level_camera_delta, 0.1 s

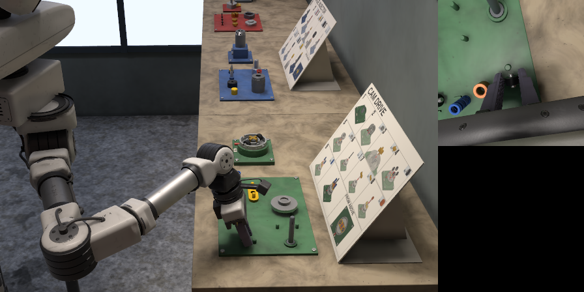R 59 825 1047, 32 95 0, -2 1 -100, 24. Base. Camera 1734, 0 49 87, 100 1 0

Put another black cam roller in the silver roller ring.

R500500500500500500491 B500500500
